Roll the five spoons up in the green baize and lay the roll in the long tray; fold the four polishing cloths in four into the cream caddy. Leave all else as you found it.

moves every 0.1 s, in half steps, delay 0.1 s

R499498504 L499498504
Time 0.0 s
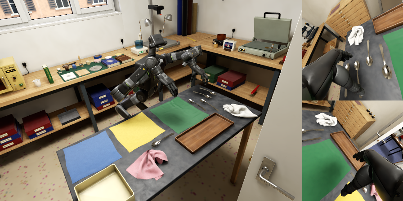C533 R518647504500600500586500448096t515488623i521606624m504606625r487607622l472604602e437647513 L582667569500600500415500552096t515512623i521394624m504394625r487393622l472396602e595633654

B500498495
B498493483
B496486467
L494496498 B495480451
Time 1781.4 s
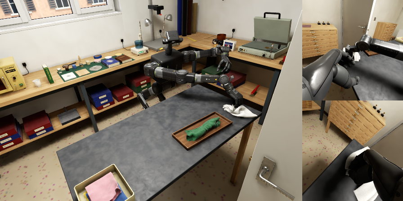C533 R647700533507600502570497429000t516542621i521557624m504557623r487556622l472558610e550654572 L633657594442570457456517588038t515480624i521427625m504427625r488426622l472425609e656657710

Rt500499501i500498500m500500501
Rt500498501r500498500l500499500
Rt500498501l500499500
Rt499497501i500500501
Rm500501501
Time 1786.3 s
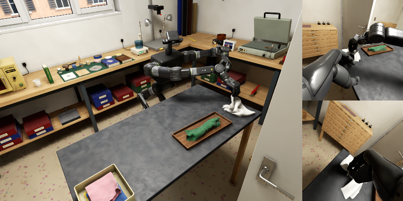C533 R641675535518598488568479430000t513545622i524551624m503554625r487549622l473551610e535639560 L633657594442570457456517588038t515480624i521427625m504427625r488426622l472425609e656656710

R483416506488502491500e481460499
R480414507487502489500e477452500 L496498500
R477412510487502489500e475456499
R474408512485502488500e475460499 L494498498
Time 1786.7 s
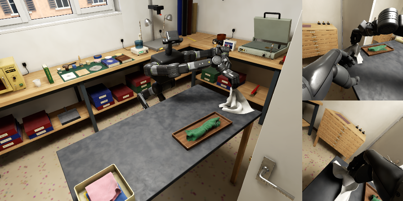C533 R639661536523595481566470431000t513545622i524551624m503554625r487549622l473551610e532632560 L633657594442570457456517588038t515480624i521427625m504427625r488426622l472425609e656656710

R472410513485504488500e472462500 L494498498
R470408512485504488500e473454505 L494496498
R467410513485504488500 L494498498
R464412516485502488500 L493498497
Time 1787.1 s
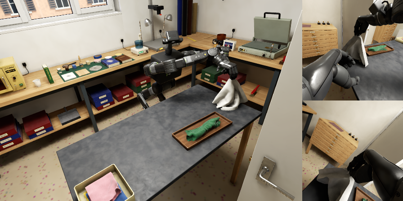C533 R635643538530591471561458433000t513545622i524551624m503554625r487549622l473551610e526624560 L632657594442570457456517588038t515480624i521427625m504427625r488426622l472425609e656656710

R459414517485504488500 L489498496
R452418518487504489500 L486496492
R445424520486504491500l500499500 L483496489
R438430522488504491500e452464501 L482498487
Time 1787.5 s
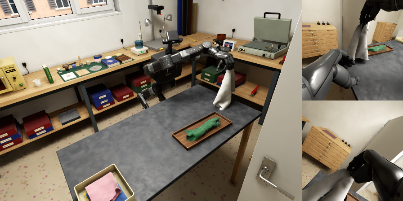C533 R628626541537585461556447436000t513545622i524551624m503554625r487549622l473551610e519616560 L631657593442570458456517588038t515480624i521427625m504427625r488426622l472425609e656656709

R434432522488506491500e449462504 L478498485
R431434523488506491500 L475498486
R431440523490506492500 L475496486
R430446521491504495500 L476498485
